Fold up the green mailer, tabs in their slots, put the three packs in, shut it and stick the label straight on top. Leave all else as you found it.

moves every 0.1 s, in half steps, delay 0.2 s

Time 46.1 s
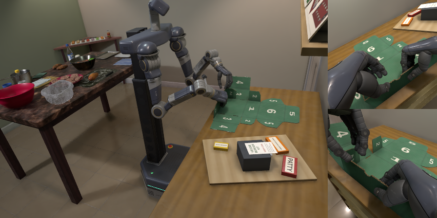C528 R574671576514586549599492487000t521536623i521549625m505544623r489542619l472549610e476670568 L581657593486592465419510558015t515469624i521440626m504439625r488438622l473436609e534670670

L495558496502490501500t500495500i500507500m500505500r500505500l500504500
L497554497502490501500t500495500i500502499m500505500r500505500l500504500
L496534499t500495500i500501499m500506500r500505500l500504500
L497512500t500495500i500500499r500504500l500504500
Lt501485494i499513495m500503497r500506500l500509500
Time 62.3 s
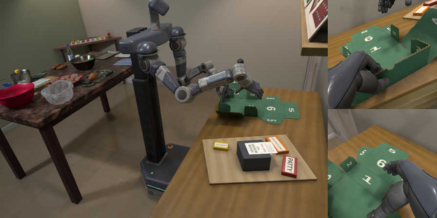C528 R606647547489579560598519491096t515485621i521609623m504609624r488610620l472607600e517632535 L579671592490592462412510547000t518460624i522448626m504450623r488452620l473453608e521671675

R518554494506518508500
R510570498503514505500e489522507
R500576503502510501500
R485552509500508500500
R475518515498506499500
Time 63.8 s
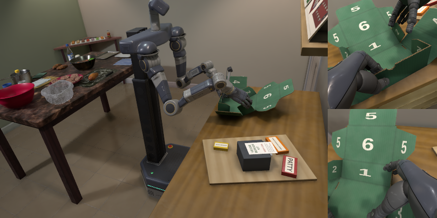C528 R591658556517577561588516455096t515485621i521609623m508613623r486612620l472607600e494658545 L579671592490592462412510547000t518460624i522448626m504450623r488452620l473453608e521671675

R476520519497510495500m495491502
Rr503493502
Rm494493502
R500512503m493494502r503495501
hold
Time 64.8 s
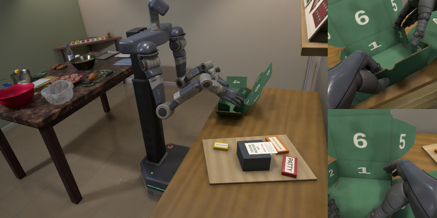C528 R586659560530578554582508444096t515485622i521609623m508608624r486608621l472607600e485664552 L579671592490592462412510547000t518460624i522448626m504450623r488452620l473453608e521671675

R486520520508532509500
R489522517502526504500m489499500r505496501
R493524512497518500500m489501499r506496501
R495524509496514499500m489503499
R496524507494512498500m489505499
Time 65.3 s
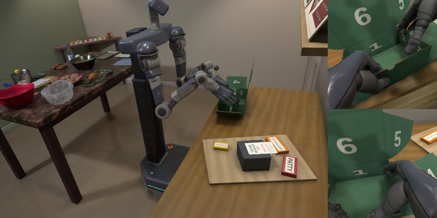C528 R582661564541578547567510426096t515485622i521609623m505603625r486610620l472607600e481668561 L579671592490592461412510547000t518460624i522448626m504450623r488452621l473453608e521671675

Rm489506498
R499516502t499500500m489506498r507493501
R500516500502502504500t498500500
Rm488507498
Rt497500500m488507498r508491502 Lt502469484i497521490m501507497r501502499
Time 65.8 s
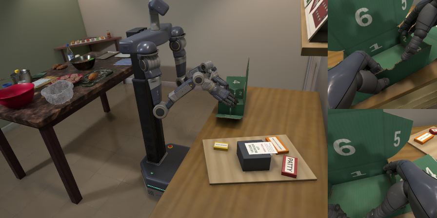C528 R582662565546578542563504422096t517485622i521609623m505606625r486613619l472607600e479669564 L579671592490592461412510547000t518460624i522448626m504450623r488452621l473453608e521671675

Rm488508497r508490503 L498526499t500489496i499507497m500502499r500501500
L498522499t500501500i500499500m500499500r500499500l500499500
Rt496499499m487509496r508489503 L498516499t500502500i500498500m499498500r500498500l500498500
Rr508488503 L498510499t499503500i500497500m500497500r500496500l499496500
Rm487510496 L500498500t499504500i500496500m500496500r500496500l499495500
Rt497502500m487511496r509487503 L500486500t498512500i501482500m500487501r500489500l499482501
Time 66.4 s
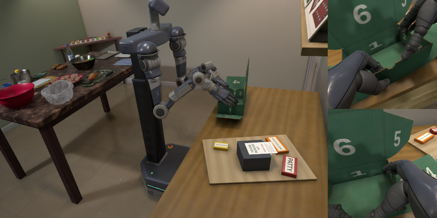C528 R582662565546578542563504422096t516483621i521609623m505605624r486613619l472607600e479669564 L578673592489592463412508547001t518463624i522446626m504447624r488450621l473451608e521672675

Rm486512496 L500452500t498517500i499481499m500485501r500479501l500477501
Rt496502501m486512496r509486504 L497422503t498513500i499486499m500485501
Rt496502501m486513496r509485504 L495420516502504494500i499495499m500491501r500489500l501490500e558490480
Rt496503501m486513495r509484504 L492434532506508489500r500496500l500496500e542492490
Rt497505502m486513495r510483504 L489454551511514483500l500498500
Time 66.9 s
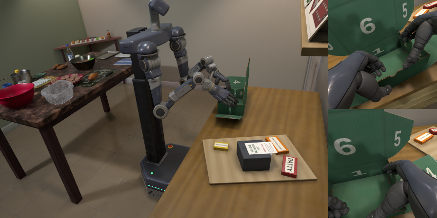C528 R582662565546579541563504422096t515481620i521609623m505606624r486613619l472607600e479669564 L578660594490593464413509548036t516479624i521427625m504429625r488428622l472427609e531670671

Rt497506502m485514495r510482504 L484468564513518477500m500499500
L482478573515520476500
Rt497507501m485515494r510481504 L482480576515520476500
Rr510480504 L485480575515520476500
Rt497506501m485515494r510479504 L489482574513522475500
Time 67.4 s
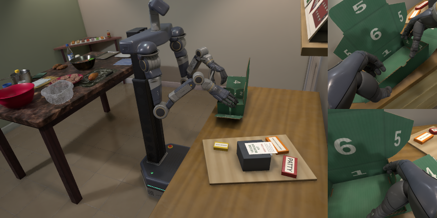C528 R582662565546579542563505422096t515483621i521609623m505607625r486614619l472607600e479669564 L575650612504597475425519563038t515480624i521427625m504427625r488427622l472425609e528671674

Rt496505501r510478504 L507484570506524479500
L524488569499526486500
Rm484516493r510477504 L544492567492530488500
L556494564488532490500
Rt494502500m484517493r511476504 L563492562485532493500
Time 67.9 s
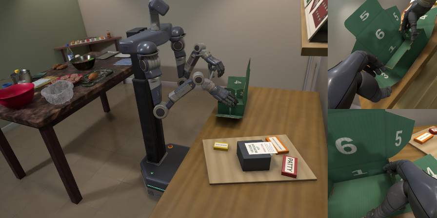C528 R582662565546579541562505422096t517487622i521609623m505607625r486613619l472607600e479669564 L579646631516595475445530578038t515480624i521427625m504427625r488427622l472425609e523671676

Rt494501500 L563492562485532493500
Rt493501500m484517492r511475504 L561496558486532491500
Rt493501500m483518492 L559500554485532493500
Rt493501500r511474504 L558514540482530493500
L553530523481528495500
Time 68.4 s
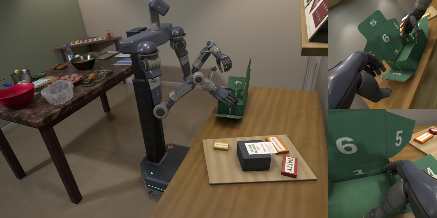C528 R582662565546579541562504422096t516485622i521609623m505607624r486613619l472607600e479669564 L596645647512589457473545585038t515480624i521427625m504427625r488427622l472425609e538668681

Rm483519491r511473505 L549546507480526496500
L549556497477526497500
Rm482520491r511472505 L550562492477526497500
Rt495505501r511471504 L548558492480524496500
Rt495506501m482521490 L528536494488514498500
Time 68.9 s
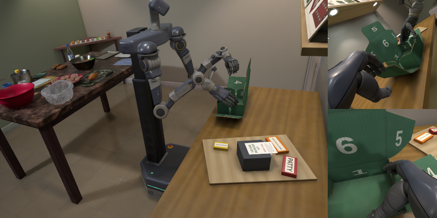C528 R582662565546579541562504422096t515482621i521609623m505607625r486612619l472607600e479669564 L612658649501577436498564577038t515480624i521427625m504427625r488427622l472425609e546665683

Rr511470504
Rt495506501 L497500497500500500500
Rm481521490r511470504 L496500499
Rm481522489r511469504
hold
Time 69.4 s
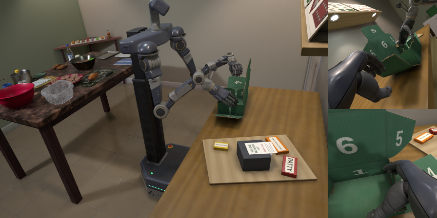C528 R582662565546579541562505422096t516486622i521609623m505607625r486612619l472607600e479669564 L614661648498574433502567574038t515480624i521427625m504427625r488427622l472425609e550664683

Rr511468504
Rt493502501m481523489
Rt493502500m480523488r511467504 L498498496
Rt493503500
Rm480524488r511466504
hold
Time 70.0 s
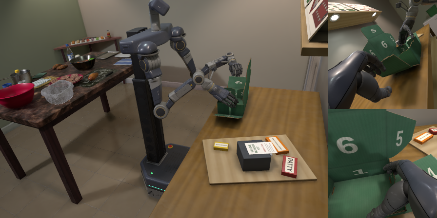C528 R582662565546579541562505422096t515484621i521609623m505607624r486612619l472607600e479669564 L614661648498574433502567574038t515480624i521427625m504427625r488427622l472425609e549664683

Rr512465504
Rm479524487
L504502483497506500500
Rm479525487 L512508453493518499500
Rm479525486 L507514431487522500500
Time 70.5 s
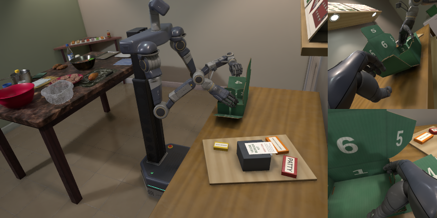C528 R582662565546579541562505422096t515485621i521609623m505608625r487612619l472607600e479669564 L614661647497574432503568574038t515480624i521427625m504427625r488427622l472425609e550663683

Rr512464503 L491516423480520502500
Rm478525486 L476518426480516502500
Rm478526486 L472516430482514503500
L474510434487514503500
L475502438494512501500
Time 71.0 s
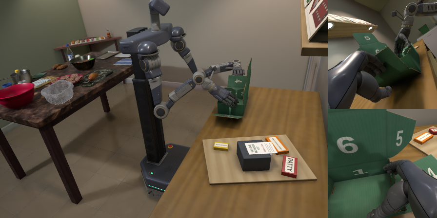C528 R582662565546579541562504422096t515485621i521609623m505608624r487612619l472607600e479669564 L610666626482561423514579559038t515480624i521427625m504427625r488427622l472425609e552663678

Rm477526485 L477492443501512498500
L476484444507512498500
L479480447514510496500
L480480452518508494500e508494496
L482486459523506491500
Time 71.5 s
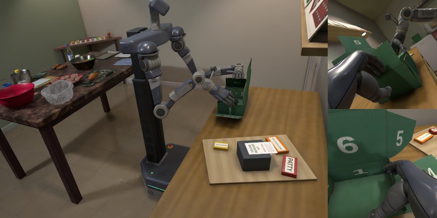C528 R582662565546579541562505422096t515485621i521609623m505608624r487613619l472607600e479669564 L605663613475564428521577561037t515480624i521428625m504427625r488427622l472425609e553662673

Rr513464503 L485492465529504490500i500498501
Rm476526485 L489498473526502490500i500497501
L494502485
hold
Lm500498501
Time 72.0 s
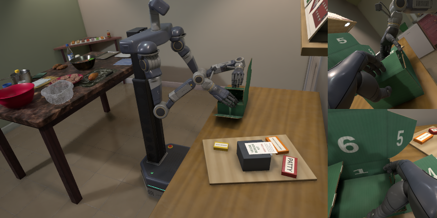C528 R582662565546579541562505422096t515486621i521609623m505609624r486613619l472607600e479669564 L602661606478579442529562573037t515480624i521427626m504429624r488427622l472425609e555661672

L498504499i500501500
L498504496510502498500m500498502
L498506490524502493500m500497502
L499510486533502488500
L499514486535502485500m499498501
Rr514463503 L499520486535504485500
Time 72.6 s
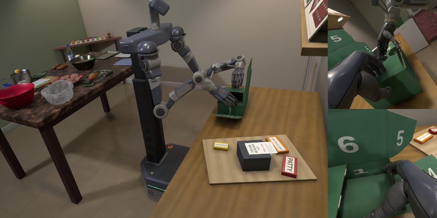C528 R582662565546579541562505422096t515486621i521609623m505609624r487613619l472607600e479669564 L602663604483589457533546582038t515480624i521427626m504426626r488427622l472425609e558659672

L499528486535504485500
L499538489535504485500
L499544489535504485500
L499548492535502485500m500501500
Rt492503501 L498550496535500485500m501501500
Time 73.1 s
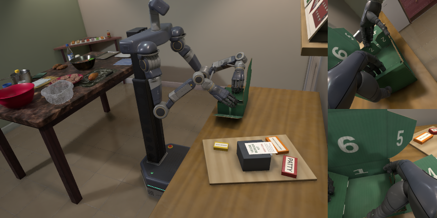C528 R582662565546579541562505422096t515486621i521609623m505609624r487613619l472607600e479669564 L602671602494599485541516590039t515480624i521427626m503426626r488427622l472425609e562656670

L497540497526500487500
L498520499512500495500i500501499m501501500
Rt492504500
Lm500502499
hold
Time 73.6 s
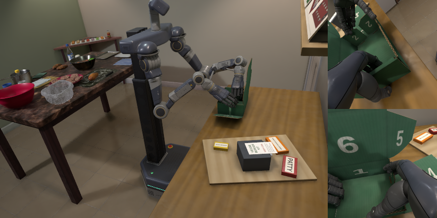C528 R582662565546579541562505422096t516485622i521609623m505609624r487613619l472607600e479669564 L602678602501600504541496591038t515480624i521427625m504426626r488427622l472425609e563655668

Rt492503500m476526485 L500500500t500496500i500499500r500505500l500504500
Rt492503500 L501500498m500501500
Lt500496500r500501500l500504500
L503498503497500500500t500497500i500499500r500499500l500505500
Rt492503500 L503498505496500502500t500497500l500505500
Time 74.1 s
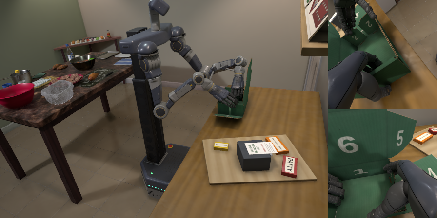C528 R582662565546579541562505422096t515485621i521609623m505609624r487613619l472607600e479669564 L602678602501600503541496591035t515476624i521426625m504427625r488428622l472429609e563655668

Rt492502499 L502500507495500503500t500497500l500505500
Rm476527484 L502500507495498503500t499497500i500499500
L504500508494498501500t499497500l500501500
L504498508494500501500t500497500
Rt493502500 L504498508495500503500t500497500m500501499
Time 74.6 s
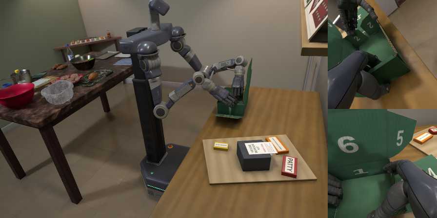C528 R582662565546579541562504422096t515484621i521609623m505609624r487613619l472607600e479669564 L603678603500600498542502591032t515471624i521424625m504425626r488426622l472431610e562656669

Rt496500500i500499500m486517493r511477504 L505498509495498503500t500497500
Rt499505502i500497501m496504499r504492503 L505498509496498502500i500499500r500502499
Rt500511503i500494502m498498500r502495502 L505498509496498502500t500498500m500501499r500502499l501502499
Rt499513503m498497500r501496501 L505500509496498502500t500498500
Rt498510503i500497501m498498500r501496501 L504500508496498502500m500501500r500501500
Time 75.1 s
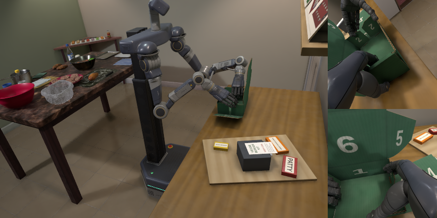C528 R582662565546579541562504422096t518485621i521604624m507607624r487614619l472607600e479669564 L603678604497600494542507591029t515468624i521423625m504424625r487425622l472429609e561656670

Rt496506502i500501499m497501500 L503498505t500498500i500499500m500501500l500501500
Rt496504501i500502499r501498501 Lt500498500l500501500
Rt495502501i500503499m497502500 Lt500498500l500501500
Rt495501500i500503499m497502500 Lt500498500l500501500
Rt495501500m497502500 Lt500501500r500502499l500498500
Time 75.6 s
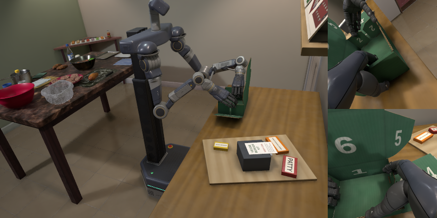C528 R582662565546578541562505422096t520487622i521605624m507606624r487614619l472607600e479669565 L603678605496600493542508590028t515466624i521422625m504423626r487424622l472428609e561657670

Rt495501500i500502500 Lt501485494i499509499m500506498r500504499
Rt496500500 L500498500501498498500t501492497i500505499m500503499r500502500l500499500
Ri500501500 L497496495507496495500t500501501i500499500m500500501r500500501l500501500
Rm497503500 L495496488512498495500t500504501i500497500m500498500r500498500l499500500
L493498484516498493500t500504500i500495500m500496500r500497500l500498500
L493502486515500491500t500502499i500495500r500496500l500497500
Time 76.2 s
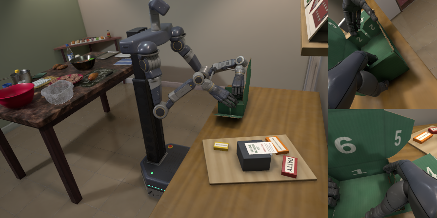C528 R582662565547578541562505421096t519484621i521608623m507607624r487614619l472607600e478669565 L603678604499600497541503591030t515467625i521422625m504423626r487424623l472427609e562656670

L495502491512500495500t500500499i500499500m500497500
L497502495507500498500i500503500r500498500
Lt500496499i500506500l500499500
hold
Lt500494499i500505500m500501500r500503500
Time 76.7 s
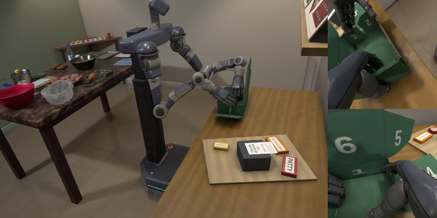C528 R582663565547578541562505421096t519483621i521608623m507607624r487614619l472607600e478669565 L603679603503600507540493591040t515474625i521420625m504418625r487419623l472424609e563655668

Li500505500m500503500r500505500
Lt500493499i500505500m500505500
Rt496502500 Lt500492499m500506500
Li500504500
Lt500491498
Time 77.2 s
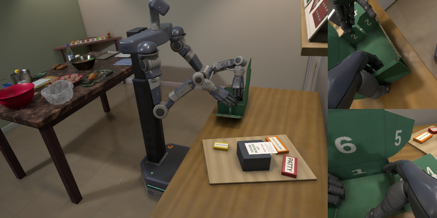C528 R582663565547578541562505421096t519483621i521608623m507607624r487614619l472607600e478669565 L602679603503600507540493591035t515473625i521424625m504422625r487424623l472423609e563655668

Lm500502500
Lt501491498i500502499
Lt501490498m500502500
hold
hold
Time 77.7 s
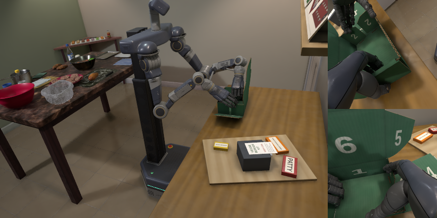C528 R582663565546578541562505421096t518484621i521608623m507607624r487614619l472607600e478669565 L603679603503600507540493591032t515472625i521426625m504425626r487424623l472423609e563655668

Lt501490498i500501500
hold
Lt501489498
Li500501500m500502500
Li500500499
Li500500499m500502499
Lt501489497i500499500
Lm500502499
Lm500503499
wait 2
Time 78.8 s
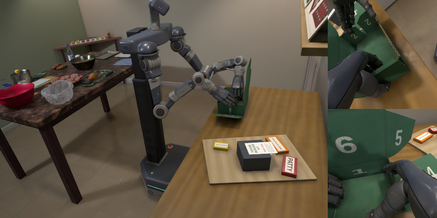C528 R582663565546578541562505422096t518484621i521608623m507607624r487614618l472607600e478669565 L603679603503600507540493591030t515470625i521424625m504425626r487424623l472423609e563655668

Li500502500
Lt501490496
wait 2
Li500501500
Lt501490498
L497498497t500501500i500503501m500501500r500507499l500504500
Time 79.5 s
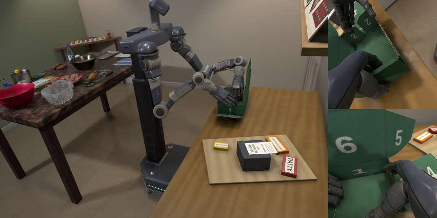C528 R582663565546579541562505422096t518484621i521608623m507607624r487614618l472607600e478669565 L603679603503600507540493591029t515470624i521426625m504426625r487424623l472423609e563655668

L500498497t500495498i499502500m500502499l500505500
L500498500t502478492i499510498m500507498r500505499
L502498501497500500500t504463483i499517495m500511497r501505499
L502498504496500502500t505461481i500518495m500511497r501506498
L502498504493500502500i500518495m500511497r501507498l500501500
L499496502492500504500t505467483i500517495m500510497r500506499l500503500
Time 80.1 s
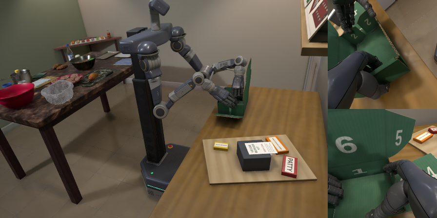C528 R582663565546578541562505421096t518484621i521608623m507608624r487614618l472607600e478669565 L603679603502600505540494591018t515464622i521432624m504431624r488431621l472428609e563655668

Rt498504502i500496502m497496501l500495504 L496494502491500505500t505474487i499515495m500509497l500504500
Rt498505502i500495502l501491505 L496494502491502505500i499516495m500508498r500503500l500504500
L497494503492500504500t505475487r500504499l500504500
L499494502493500502500t505474486i499518494m501509497l500503500
Lt505473485i499519493m501510496r500504499l500503500
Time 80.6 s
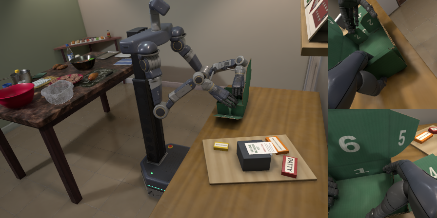C528 R582662564546578542562506422096t518484621i521604625m507605625r487613619l472600604e479669564 L604679604498600497541503591004t515455620i521437624m504436624r488435621l473433609e562656670

Lm501511496
Lr500504499l500502499
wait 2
L500496503r501505499l500501500
L500494503
hold
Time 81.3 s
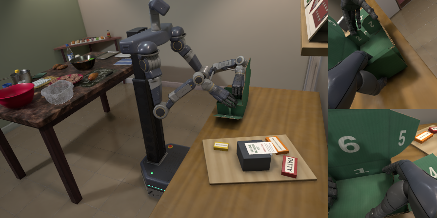C528 R582662564546578542562506422096t518484621i521603625m507605625r487613619l473599605e479669564 L604679604498600496541504591003t515455621i520437624m504437624r487436621l472435609e562656670

L499494502
hold
Lt505473485m500511495r500506498
L499496502497498497500t504476487i501516494m500510495
L500498503493500486500t503483493i501512496m500508497r500504498
R503514503 L499500504486502473500t502491497i500507498m500506498
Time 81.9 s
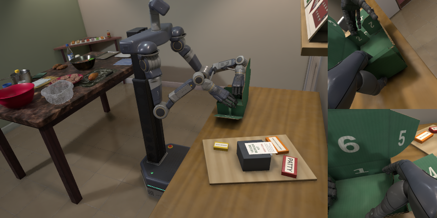C528 R582662564546578542562506422096t518484621i521603625m507605625r487613619l473599605e479669564 L604678604498600496541504591003t515455621i520438624m504437624r488436621l472435609e561657670

L497504503485500465500t501495499i499505499m500505498r500503499l500500501
R503514500 L497506503486498463500t501497499i500503499m500504497r500502499
R504514498 L499508502488498464500t501498500m500503498l500501500
L500508500488498464500t500499500i500503499r500501499l500502499
R503512497 L500510500490498468500l500502499
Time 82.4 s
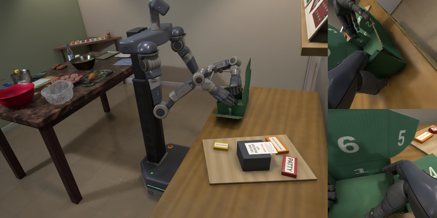C528 R582663565546578541562505422096t519484621i521603625m507604625r487612619l473599605e479669564 L604679604525596485543503590006t515457622i521437625m504436624r487436621l472435610e550664674

L502514501490498474500i500501500
L504518501491500477500t499498500m500502500r500499500
L503524503492500478500t498498499m500501500
L500526503494500482500t499496499i499501500m500500501r500499501
Lr500499501
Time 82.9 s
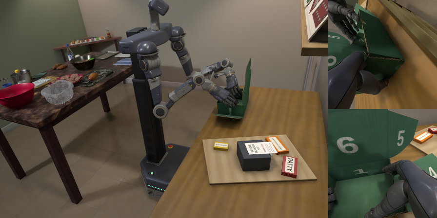C528 R582663564547578541562505421096t520484622i521603625m507603625r487612619l473599605e479669564 L606678603547585477541501591007t517459623i522437625m504437624r487436621l472437609e539668676

Lm500501500
Lr500501500
Rm498501500r501498500l500498501 L497524503499504494500t499495498i500502499m500502499
Rt495502500i500502499m498503499r501499500l500501500 L499510504502504501500t500490496i500505499m500503499
Rt495499499i500505497m498506498r501500500l499508496 L500498503505502509500r500502500
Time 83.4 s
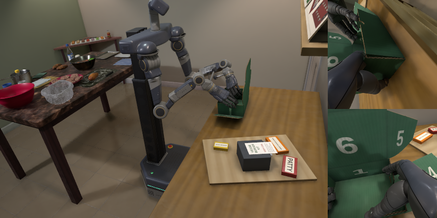C528 R582663564547578541561505421096t520485622i521603625m507603625r487612619l473598605e479669564 L606678604549584478540501591007t516459623i521437625m504437625r487436621l472437609e539668676

Rt495498498i500508496m498508497r501501500l499511493 L502494501508502519500m501504499
Rt494498498i500510495m498509497 L502494501508502528500
Rt493498498m497509497r501499500l500504497 L502496501510502532500
Rt493498499m496509498l500504497 L502498501513500534500i500506498r500502500
Rt492498499m496509497r502496501 L502498501512500536500
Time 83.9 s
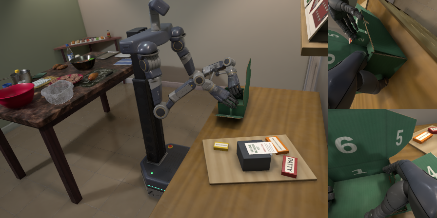C528 R583663564546579541561505421096t520483620i521608623m507607623r486615618l472606601e479669564 L606678604530594485542502591006t517458623i521437625m504437625r487437622l472437609e550664674

Rt492498499m495510497 L500498500512500533500
Rt492498499m495510497r503494502 L500498500510500526500
R500510500500498500500t492499499m494510497l499504497 L500500500509500518500
R499506502491498495500t491499499m494511497r503492503 L500508500505500509500
R496500502483498489500m493511497 L500514500
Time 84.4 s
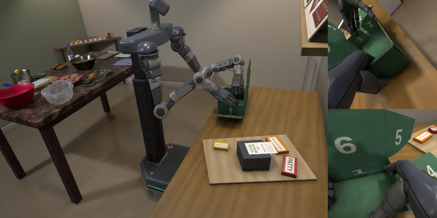C528 R583663564546578541561505421096t517482620i521609623m507609623r486616617l473607600e479669564 L605678604506600494541504591005t517458623i521437625m504438624r487438622l472437609e561657670

R496496505480498486500m493510497r505491503 L499512502
R496496505479498485500t490501500r505492503l499503498
R497494503477500484500t489502500m496506498r505493502l499502498 L499512502r501503499
R497496503479500485500t489502500m501498501r501500500
R500502503484498492500m504493502r498504499
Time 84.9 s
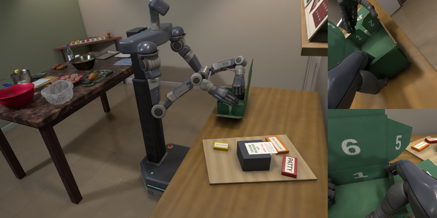C528 R582660564555578531561488422096t518480620i521609623m500620620r489608620l472609599e473671571 L605679604503600495542504591005t517457623i521438625m504437624r487437622l472437609e561657670

Rt489502499m504493502r498505498l500501499
Rt488502499m503495501r498504499
Rt488503500
R500506497496496499500t493502500i500493502m501495502r500497502l499495503
R489484491488486498500t497501500i500485502m500488503r500487503l500490506
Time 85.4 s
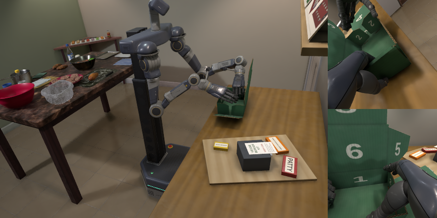C528 R582658565559577526560479423096t516481619i521609623m504612622r487613619l473606601e471671573 L605679604504600494542504591005t517457623i521438625m504437624r488437622l472437609e561657670

R479464485481474498500t498501500i500487502l500490505
R472460477480468496500t501500500i500490500m500490502r500490501l500490504
R471472469480466496500i500491499m500488500r500488500l500492503
R472486462480466496500i500490500m500488500r500488500l500489502
R470496457481468498500i500489500m500488500r500488500l500486501
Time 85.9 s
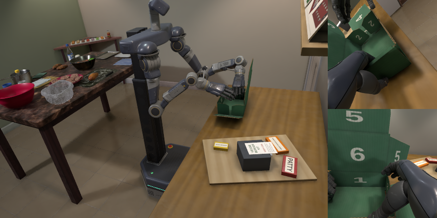C528 R576651560555579528575469442096t514482620i521590626m504597625r488597622l473591608e471671573 L605679604503600494542504591005t517457623i521438625m504437624r488438622l472437609e561657670

R470502455481468498500i500488500m500488500r500488500
R471502450481466498500i500494500m500488500r500488500l500496500e498496467
R471502447481466498500i500495500m500489500r500494500l500498500e500494453
R471502447481466498500t500505502i500499500m500501500r500494500
R472502449481466498500t500503502i500498500m500498500r500497500
